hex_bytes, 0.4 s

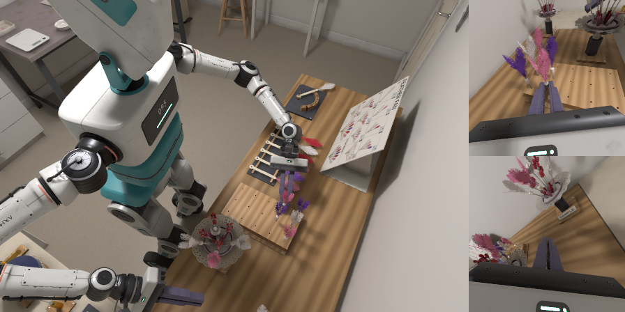R -107 870 128, 87 50 -6, -46 75 -47, 4. L 172 935 451, -11 57 -81, -99 0 13, 11. Base. Camera 1006, -1 82 58, 100 1 0

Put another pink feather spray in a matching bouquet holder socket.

800800800800800800F229DA8056B083781E84AEFA800800800
